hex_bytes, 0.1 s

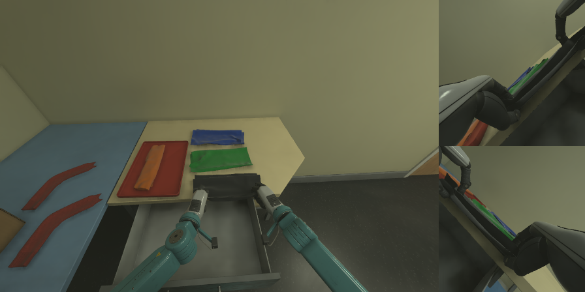R 148 580 357, -18 81 55, -25 -58 77, 2, tips 16 43 121, 20 59 124, 4 59 123. L -58 581 343, 8 81 58, -11 58 -81, 6, tips 16 -41 121, 21 -59 124, 4 -64 124. Base. Head 0 41. Camera 1388, 0 66 75, 100 0 0

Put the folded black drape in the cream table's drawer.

7FC8187ED8827F67FBFFF8008008008008008008008008008027ED7F777A7FD801FFF80080080080780D805800800800800800800800800
